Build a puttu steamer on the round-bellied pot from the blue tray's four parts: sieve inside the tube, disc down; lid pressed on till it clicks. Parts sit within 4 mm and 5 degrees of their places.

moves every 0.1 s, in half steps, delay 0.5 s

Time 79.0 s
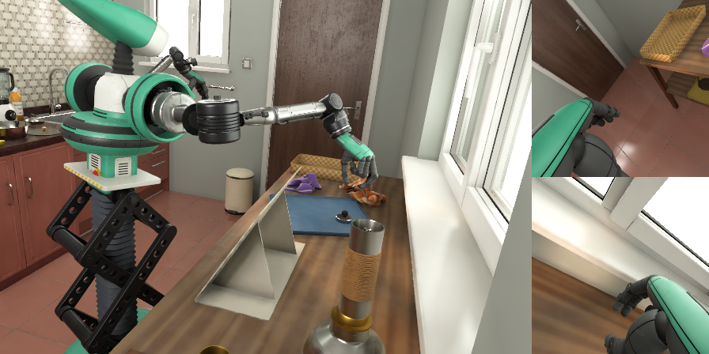C518 R570581506499600500589501455033t515523624i523570625m506571625r490540566l479539559e479538466 L426556706501600500433500426096t515512623i521394624m504394625r487393622l472396602e347563669

R518548598500478498500
R520548598500478498500
R520548598502478498500
R522550596502480498500
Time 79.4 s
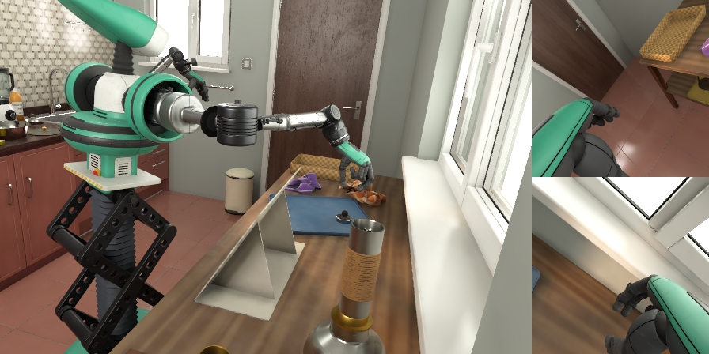C518 R575592530499600499597501475033t515523624i523570625m506571625r490540566l479539559e492542478 L426556706501600500433500426096t515512623i521394624m504394625r487393622l472396602e347563669

R520552596502482498500
R519554594500482498500
R519554594500482498500
R521554592502484498500
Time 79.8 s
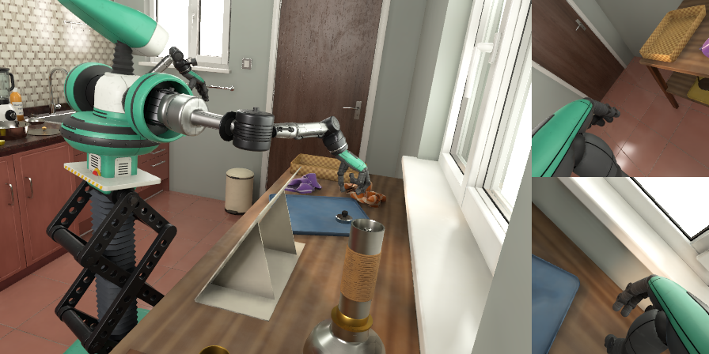C518 R579603552499600499600501491033t515523624i523570625m506571625r490540566l479539559e500548492 L426556706501600500433500426096t515512623i521394624m504394625r487393622l472396602e347563669

R521554588502488498500
R517552576500490498500
R512542557500492498500
R509528535
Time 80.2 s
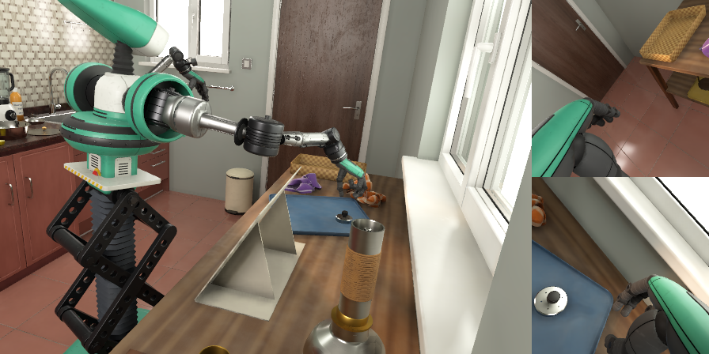C518 R584615573499600499600501506033t515523624i523570625m506571625r490540566l479539559e505555509 L426556706501600500433500426096t515512623i521394624m504394625r487393622l472396602e347563669

R506512513502498498500
R502502502
hold
hold
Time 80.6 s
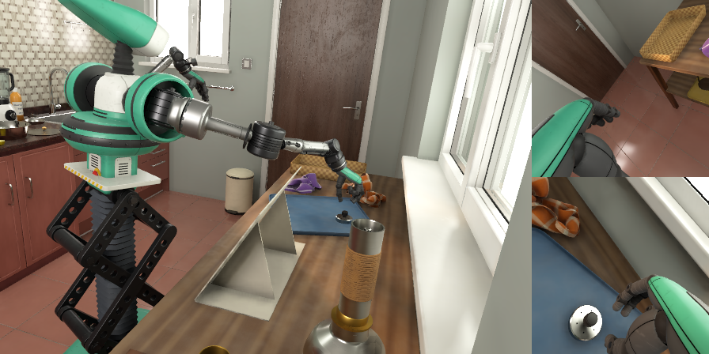C518 R588627591499600499599501516033t515523624i523570625m506571625r490540566l479539559e505561529 L426556707501600500433500426096t515512623i521394624m504394625r487393622l472396602e347563669

hold
R500514498
R497528496
R497538496
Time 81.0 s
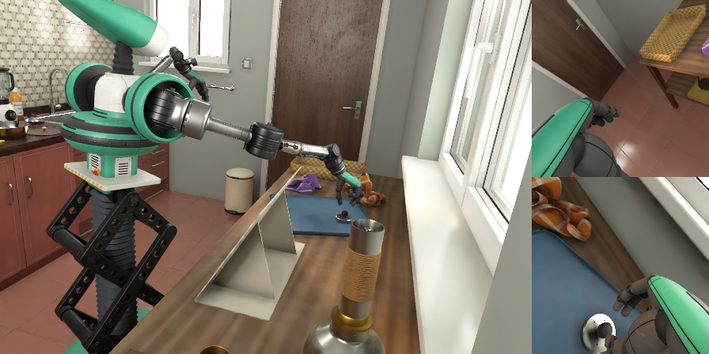C518 R589629594500600500599500517033t515523624i523570625m506571625r490540566l479539559e505562532 L426556706501600500433500426096t515512623i521394624m504394625r487393622l472396602e347563669

R500540498
R498534500
R498524500
R500512498
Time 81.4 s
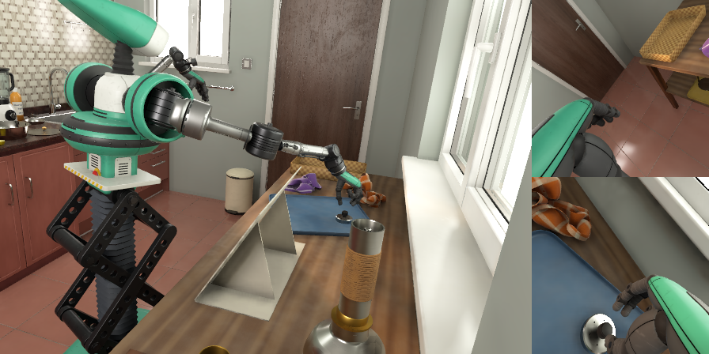C518 R589631594500600500599500517033t515523624i523570625m506571625r490540566l479539559e505562532 L426556706501600500433500426096t515512623i521394624m504394625r487393622l472396602e347563669

hold
hold
hold
Rt500502500i500498500m500498500
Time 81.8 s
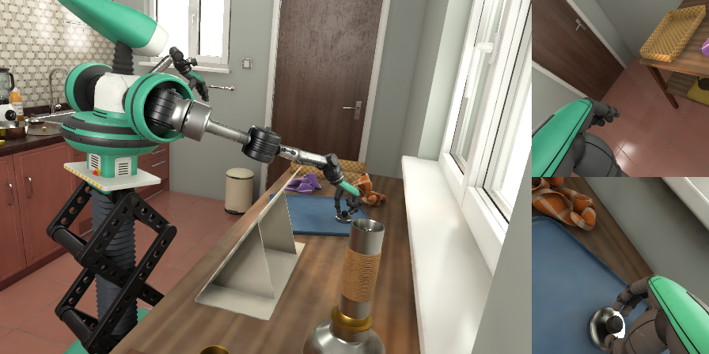C518 R588639593500600500599500517033t515523624i523570625m506571625r490540566l479539559e503566535 L426556706501600500433500426096t515512623i521394624m504394625r487393622l472396602e347563669

Rt500504500i500496500m500496500
Rt500504500
Rt500504500i500496500m500496500
Rt500504500i500496500m500496500
Rt500504500i500496500m500496500
Rt500504500i500496500m500496500
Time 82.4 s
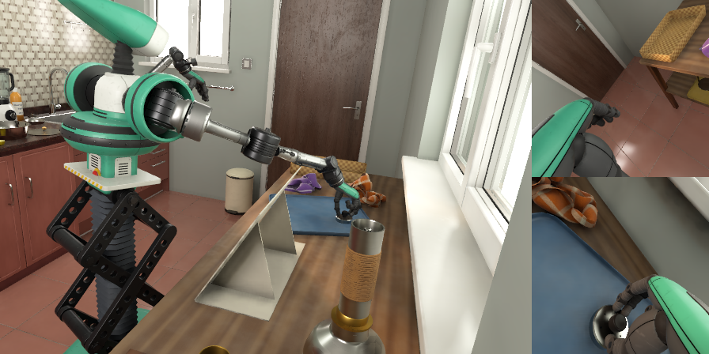C518 R588640593500600500599500517032t515523624i523570625m506570625r490540566l479539559e503566535 L426556706501600500433500426096t515512623i521394624m504394625r487393622l472396602e347563669

Rt500499500i500496500m500498500
Rt500502500i500499500m500499500
Rt500508498i500498499m500497499r500500498l500500499
Rt501515496i499496498m500495498r500500497l500500497
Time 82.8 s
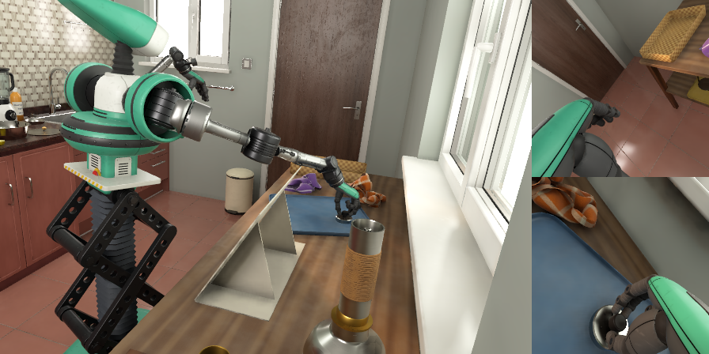C518 R588640593500600500599500517021t515529624i523564625m506565625r490540566l479539559e503566535 L426556706501600500433500426096t515512623i521394624m504394625r487393622l472396602e347563669

Rt501515495i499495498m500494497
R500496500t501514496i499493498m500493497r500500497l501500497
R500482500500502500500r500500497l501500497
R500462498m500492497
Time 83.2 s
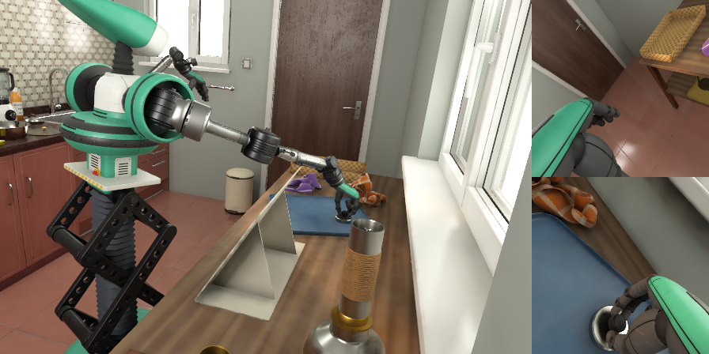C518 R588640593500600500599500517019t515529625i524562625m506563625r490540566l479539559e503566535 L426556706501600500433500426096t515512623i521394624m504394625r487393622l472396602e347563669

R497436494500504500500r500500497l500500498
R496416486500508500500r500500497l500500498
R492406473500510502500
R488402459500510502500
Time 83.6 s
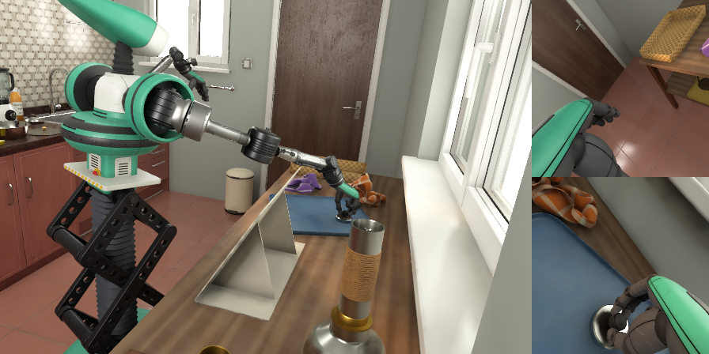C518 R588639593500600500599500516016t515531624i524562625m506563625r490540562l479539556e503566534 L426556706501600500433500426096t515512623i521394624m504394625r487393622l472396602e347563669

R486404447500512502500r500501498l500501499
R483410438498514502500
R482416428498514502500
R481422422500516502500
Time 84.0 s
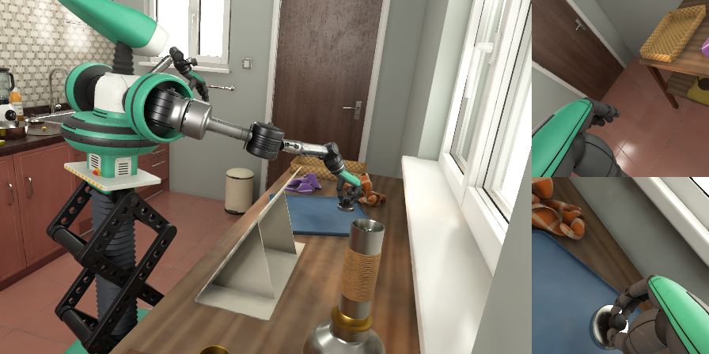C518 R587623590500600500599500511016t515531624i524562625m506563625r490540559l479539553e506559525 L426556707501600500433500426096t515512623i521394624m504394625r487393622l472396602e347563669

R480430416500516502500r499501499l500501499
R477434412500516502500
R477438408498518502500
R479442406498520502500r500502499l500501499
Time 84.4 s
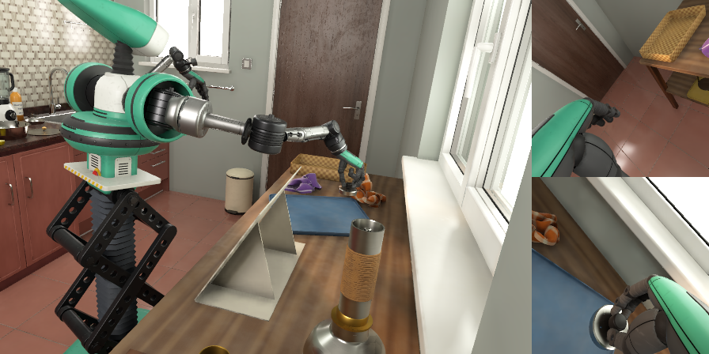C518 R584605579500600500600500503016t515531624i524562625m506563625r491540557l479540552e506553514 L426556706501600500433500426096t515512623i521394624m504394625r487393622l472396602e347563669

R478448404500520502500
R478452402500518502500
R478454400498520502500
R477456398498520500500
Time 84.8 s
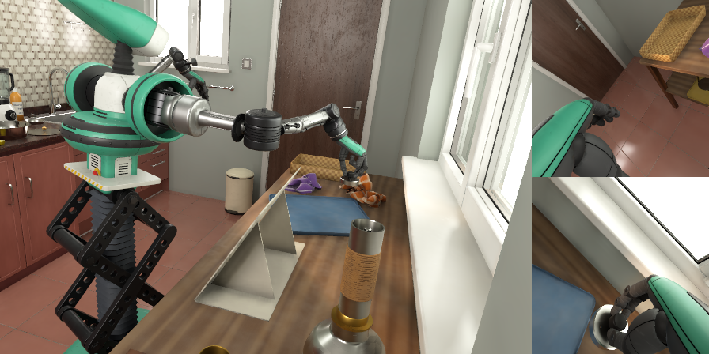C518 R580590561500600500600500490016t515531624i524562625m506563625r490541556l478541551e503547498 L426556706501600500433500426096t515512623i521394624m504394625r487393622l472396602e347563669

R479458398500520500500e460490449
R479462398500520502500e457496452
R477464398500522502500e458496458
R479464398500522502500e458496461
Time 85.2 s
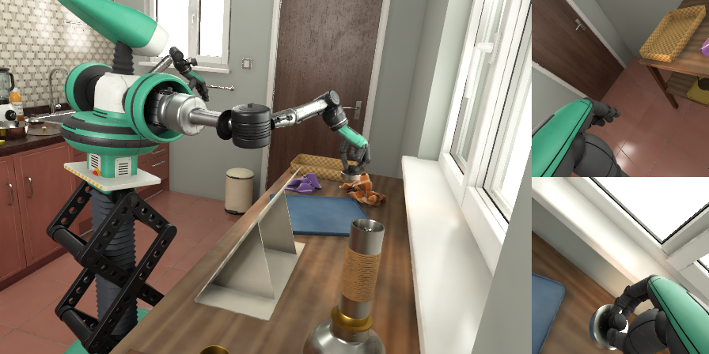C518 R574578538500600500597500474016t515531624i524562625m506563625r490543556l478542550e494542481 L426556706501600500433500426096t515512623i521394624m504394625r487393622l472396602e347563669

R479468396498520502500
R479470396498520500500
R479472396500520500500
R479472396500520500500
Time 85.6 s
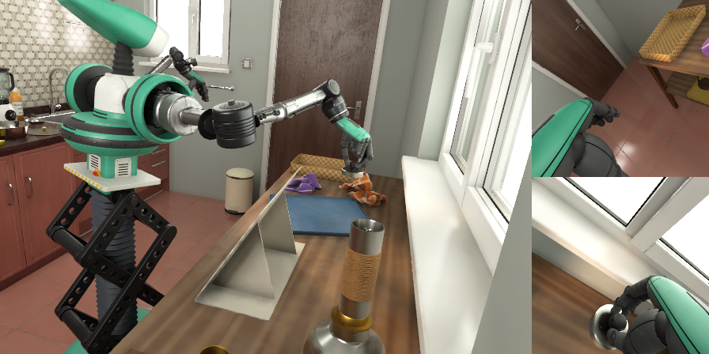C518 R570571518500600500592500461016t515531624i524562625m506563625r490543556l478542550e486540472 L426556706501600500433500426096t515512623i521394624m504394625r487393622l472396602e348564669

R481474396498520500500
R481476396498520500500e465502481
R481476394500520500500e469504484
R481478394500520500500e474500488
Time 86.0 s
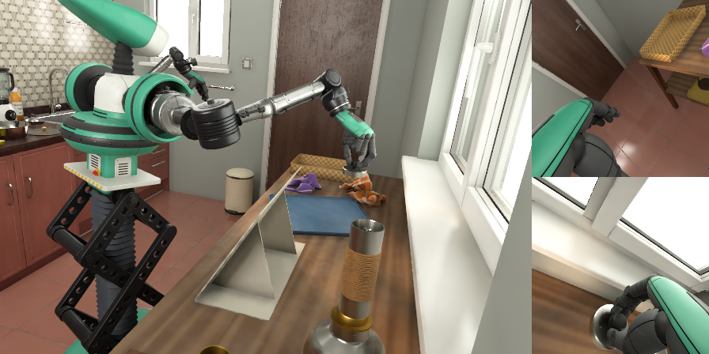C518 R566564496500600500585500447016t515531624i524562625m506563625r490543556l478542550e477539464 L426556706501600500433500426096t515512623i521394624m504394625r487393622l472396602e347563669

R481480394500518500500e476498489
R481480394500518500500t502514496e479496491
R483482393500518500500e481494493
R483484393498516500500e489494495
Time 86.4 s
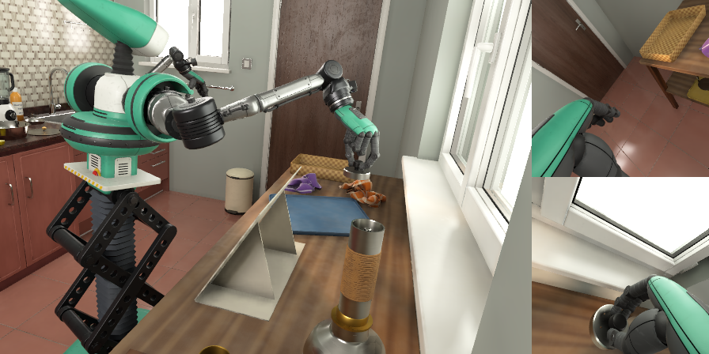C518 R561558473500600500576500435016t515531624i524562625m506563625r490543556l478542550e468539459 L426556706501600500433500426096t515512623i521394624m504394625r487393622l472396602e347563669

R483486393498516500500e490494497
R483488393498516500500e498492500
R483490391498514500500e502492502
R483492393498512498500e510492503
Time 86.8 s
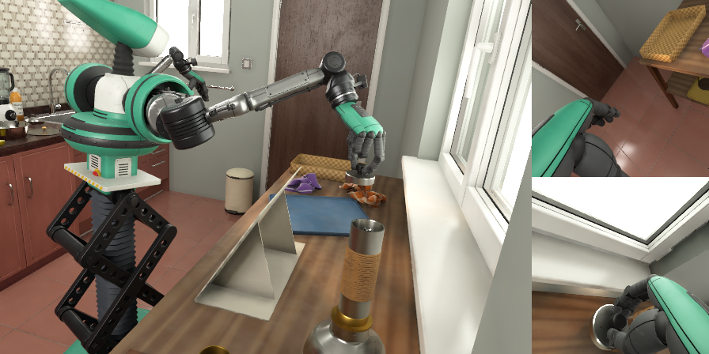C518 R556554447500600501565501424016t516531624i524562625m506563625r490543556l478542550e462538456 L426556706501600500433500426096t515512623i521394624m504394625r487393622l472396602e348563669

R485498395500512498500
R489506405498510498500
R492514428498508500500
R496518454
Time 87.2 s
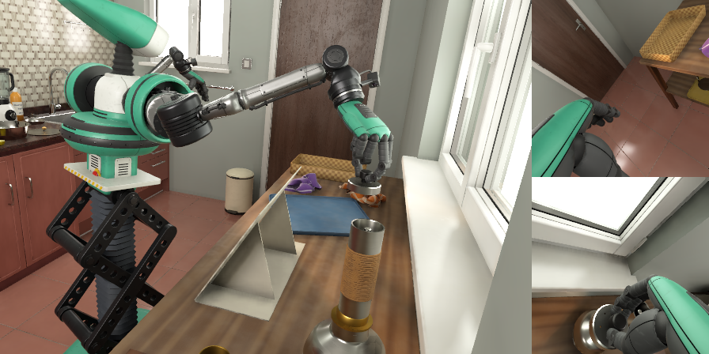C518 R553551426499600501557501418016t516531624i524562625m506563625r490543556l478542550e461537456 L426556706501600500433500426096t515512623i521394624m504394625r487393622l472396602e348563669

R499512480498502498500
R499504494
hold
hold
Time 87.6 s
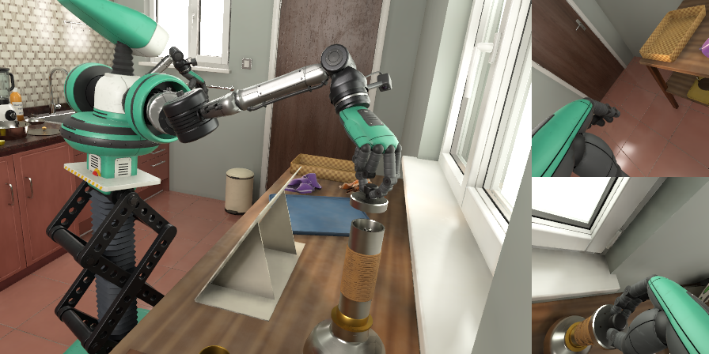C518 R549552405500600501550501414016t516531624i524562625m506563625r490543556l478542550e464535458 L426556706501600500433500426096t515512623i521394624m504394625r487393622l472396602e347563669

hold
R502504502
R503508504
R503510504
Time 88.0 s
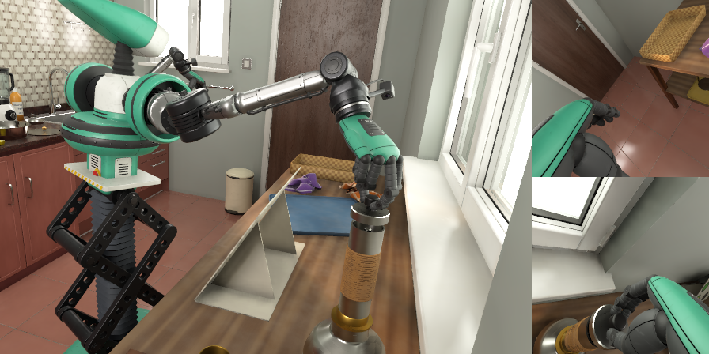C518 R549554400500600500549500413016t516531624i524562625m506563625r490543556l478542550e465535458 L426556706501600500433500426096t515512623i521394624m504394625r487393622l472396602e347563669

R500510502
R500510502
R500510500
R500510500
R500510500
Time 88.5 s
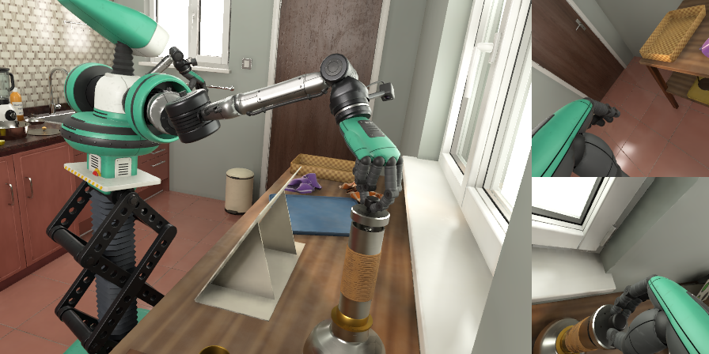C518 R549555401500600500549500413016t516531624i524562625m506563625r490543556l478542550e465535458 L426556706501600500433500426096t515512623i521394624m504394625r487393622l472396602e348563669

R500510500
R500510500
R500510500
R500510500
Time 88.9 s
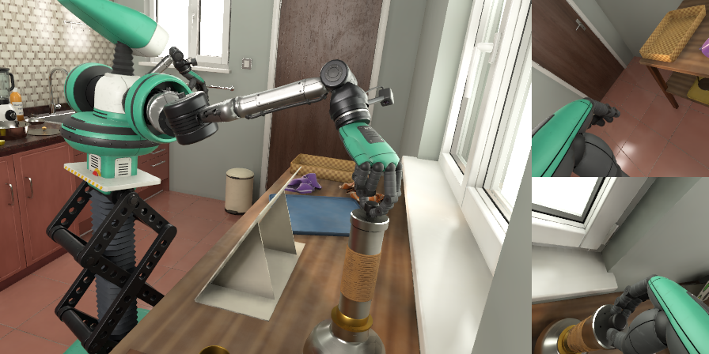C518 R549557401500600500549500413016t516531624i524562625m506563625r490543556l478542550e464536457 L426556706501600500433500426096t515512623i521394624m504394625r487393622l472396602e348563669

R500510500
R500514500
R500518500e500516498
R502522500e500514498
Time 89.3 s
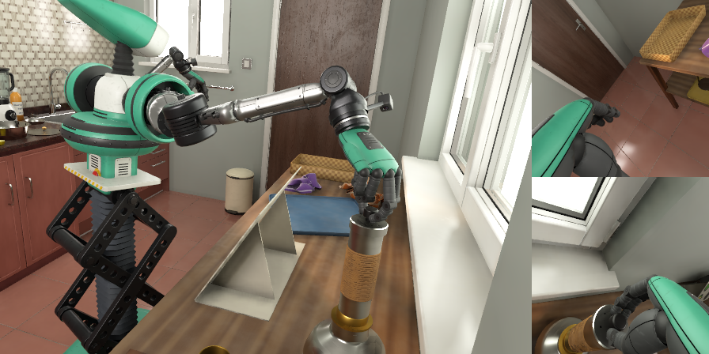C518 R549560401500600500549500413016t516531624i524562625m506563625r490543556l478542550e464537457 L426556706501600500433500426096t515512623i521394624m504394625r487393622l472396602e348563669

hold
R504504497500500500500
R504504497500500502500
hold
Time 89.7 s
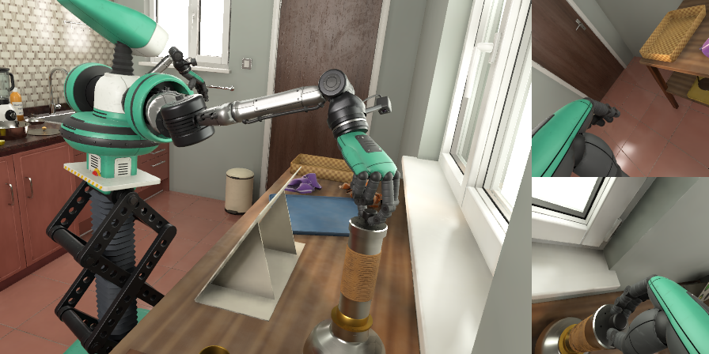C518 R549561401501600500549499413016t516531624i524562625m506562625r490543556l478542550e463538457 L425556707501600500433500426096t515512623i521394624m504394625r487393622l472396602e348563669

hold
hold
hold
R502504500t500513496m500494498
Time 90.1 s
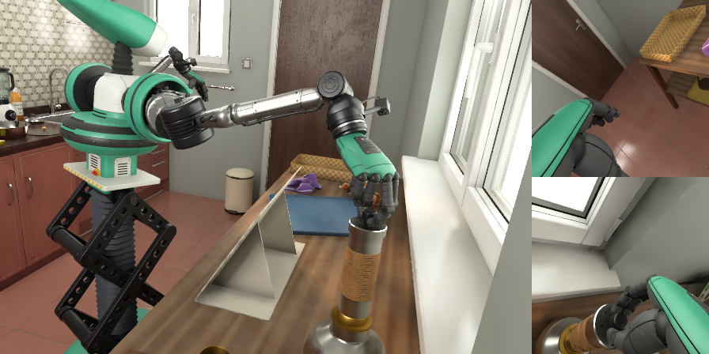C518 R549561401501600500549499413016t516531624i524562625m506563624r490543556l478542550e463539457 L425556707501600500433500426096t515512623i521394624m504394625r487393622l472396602e347563669

R502502500t500506498i499497499m500497499
R502500500t500499500i500501500m500499500
R500498500m500501500
R500494500t500499500i500502500m500502500
